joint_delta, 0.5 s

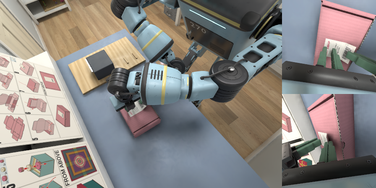R joints 134 0 -119 104 50 -84 -144, 552 9 79, 77 -16 -62, -61 13 -78, 0. L joints 123 -1 -96 51 96 -88 -51, 617 -5 87, -1 0 -100, -98 22 1, 14. Torso joints 364. Camera 724 239 687, -28 -38 -88, -73 68 -6

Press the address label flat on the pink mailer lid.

R499500499499500501499499 L480498496496489516499500
